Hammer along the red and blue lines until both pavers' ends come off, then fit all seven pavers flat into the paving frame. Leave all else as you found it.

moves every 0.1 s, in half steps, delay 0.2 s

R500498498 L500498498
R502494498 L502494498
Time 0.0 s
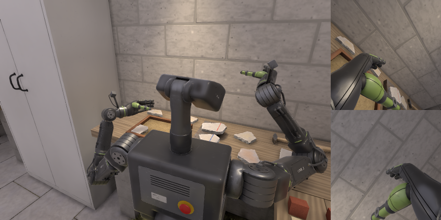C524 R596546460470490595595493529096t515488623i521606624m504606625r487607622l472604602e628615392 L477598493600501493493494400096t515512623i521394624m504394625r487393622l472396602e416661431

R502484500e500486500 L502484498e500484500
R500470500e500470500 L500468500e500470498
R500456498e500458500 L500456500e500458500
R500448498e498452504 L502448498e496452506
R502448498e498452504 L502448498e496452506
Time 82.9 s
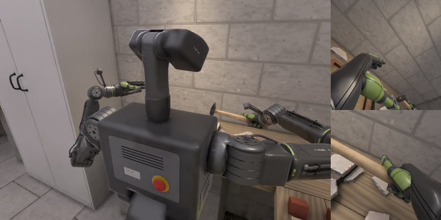C524 R597619458474592529540483590000t565597577i522534565m506535556r489533552l472542569e622580348 L467569487599501488488493401096t515512623i521394624m504394625r487393622l472396602e403632428

hold
hold
R500496496502500504500
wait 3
R496482498506500506500
R490466500512502510500
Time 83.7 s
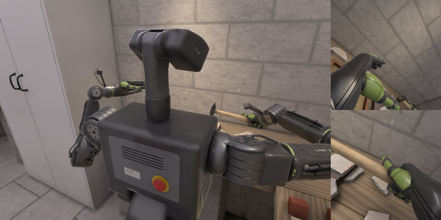C524 R597619458474592529540483590000t565597577i522534565m506535556r489533552l472542569e622580347 L467569487599501488488494401096t515512623i521394624m504394625r487393622l472396602e403632428

R484446503518504513500
R482434505523504517500
R482428503525504517500
R482432503525504517500
R484446503520502513500
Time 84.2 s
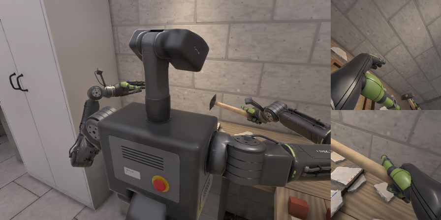C524 R594609459468586540543476587000t565597577i522534565m506535556r489533552l472542569e622580345 L467569487599501488488494401096t515512623i521394624m504394625r487393622l472396602e403632428

R494476500510502506500
R516560491489500484500e498504504
R541650482466498457500e499514514
R563740474446496434500e494540544
R565748472443494430500e490554558
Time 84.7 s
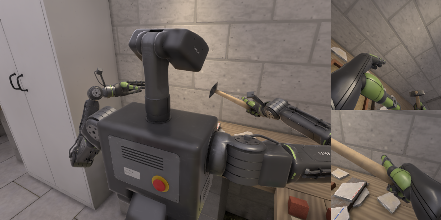C524 R593603460467581548545469584000t565597577i522534565m506535556r489533552l472542569e622580343 L467569487599501488488494401096t515512623i521394624m504394625r487393622l472396602e403632428

R512546492490498486500
R458350500529504541500
R430270505548506554500e504454454
R426294493546504546500
R473454477508500508500
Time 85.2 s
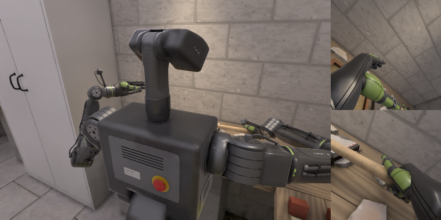C524 R600627457482592534540475588000t564597577i522534565m506535556r489533552l472542569e622584345 L467569487599501488488493401096t515512623i521394624m504394625r487393622l472396602e403632428

R527612477473496467500
R565736476444494436500e496542544
R567750476442494432500e490552568
R514550493488498486500e499508514
R458352500531504539500e503468460
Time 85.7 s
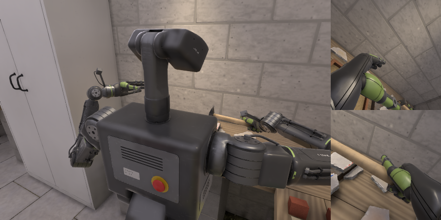C524 R598629452488594531537476590000t565597577i522534565m506534556r489533552l472541569e622584344 L467569487599501488488494401096t515512623i521394624m504394625r487393622l472396602e403632428

R428270505548510550500e502458454
R426294491546506544500e500466456
R475458477508500508500e497490482
R527612479471496469500e500514508
R565734478444494438500e498542546
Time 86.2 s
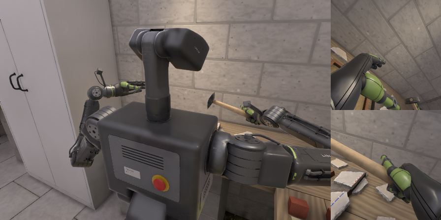C524 R588604452468581550546467582000t565597578i522534565m506534556r489533552l472542569e622579337 L467569487599501488488494401096t515512623i521394624m504394625r487393622l472396602e403632428

R569750475440494432500e494556566
R514548493488498488500e498510512
R458352500531504539500e502466454
R430276503548508548500e500458450
R430310489541504541500e498468456
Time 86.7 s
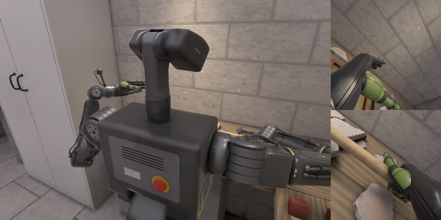C524 R598637447490596527535478591000t565599574i522534564m506535557r489533554l472542571e622585341 L467569487599501488488494401096t515512623i521394624m504394625r487393622l472396602e403632428

R477458479508502506500e497490482
R527604479473498471500e500512508
R563728478444494442500e500540548
R567746478440494436500e497556570
R514548493488498488500e499510514
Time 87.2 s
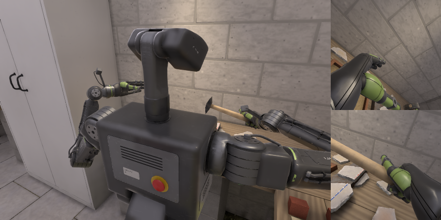C524 R589614445478588542542470586000t565597577i522534565m506534556r489533552l472542569e622580334 L466569486599500488488494401096t515512623i521394624m504394625r487393622l472396602e403632428

R460352499531504537500e500466452
R432284502548508544500e498456450
R430318489541504539500
R477462479508500508500
R523596479475498473500
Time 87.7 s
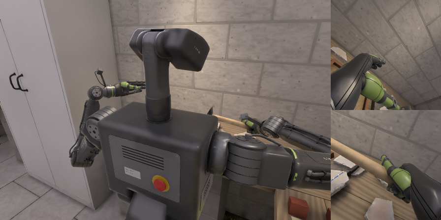C524 R588614445475586544542469585000t565597577i522534565m506534556r489533552l472542569e621580332 L467569487599501488488494401096t515512623i521394624m504394625r487393622l472396602e403632428

R561718480444496444500
R567742478438494436500e501556572
R514548493488498488500e500506512
R458352500533504537500e498460452
R434288502546508544500
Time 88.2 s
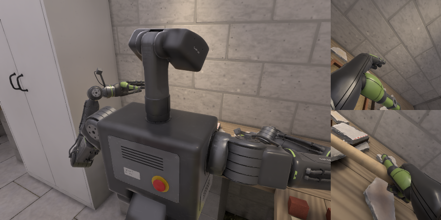C524 R594639440496597524534479592000t564601572i522534564m506535558r489533556l472542574e621586337 L467568487599501488488494401096t515512623i521394624m504394625r487393622l472396602e403631428

R436328488537504537500
R477464479506500506500
R521590481477498475500
R559708480448496446500e504540552
R565738478442494436500e505556570
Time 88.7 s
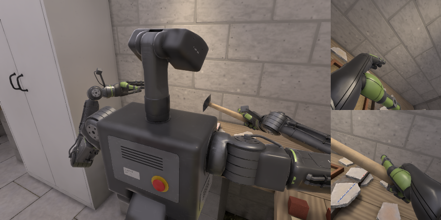C524 R582607438472584547544468584000t565597577i522534565m506534556r489533552l472542569e620578326 L466569487599500488488494401096t515512623i521394624m504394625r487393622l472396602e403632428

R512546494490498488500e500510510
R462362501529504535500e496462456
R458348512529506527500e497468476
R476424507512500512500
R498488500
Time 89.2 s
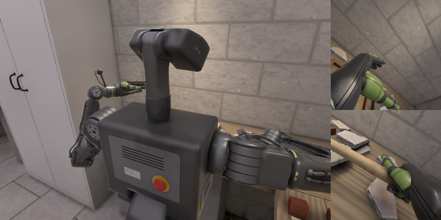C524 R589627436483593534539474588000t565597577i521534565m506535556r489533552l472542569e621581328 L467569487599501488488494401096t515512623i521394624m504394625r487393622l472396602e403632428

R502494500
R500494500502500500500
hold
hold
R496480500506500506500
